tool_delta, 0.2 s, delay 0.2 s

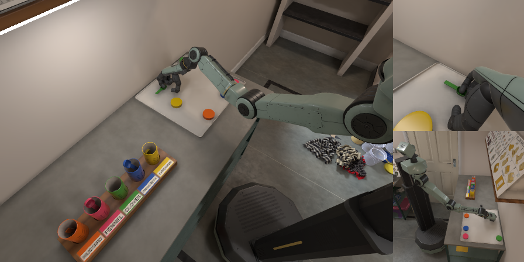R -119 812 807, -15 96 -25, -87 -1 49, 22, tips 22 27 128, 23 85 131, 8 53 90, -14 48 80. Base. Camera 822, 3 83 56, 100 -4 0

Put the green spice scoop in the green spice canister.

R504525478501500500500t500500500i500500500m500500500r500500500 B500500500
